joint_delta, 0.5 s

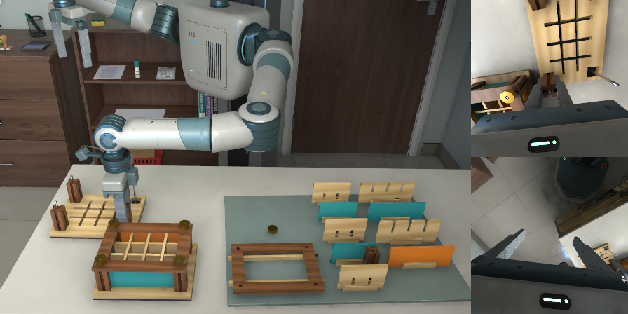R joints 118 54 -88 122 -62 102 -109, 453 -271 310, 0 0 -100, 0 100 0, 128. L joints 83 35 -86 86 -96 90 0, 679 216 44, 0 0 -100, -78 -62 0, 27. Torso joints 599. Base. Camera 1204 1005 801, -66 -53 -52, -63 77 1

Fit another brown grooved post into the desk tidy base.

L497500494499498492500473 B500500500
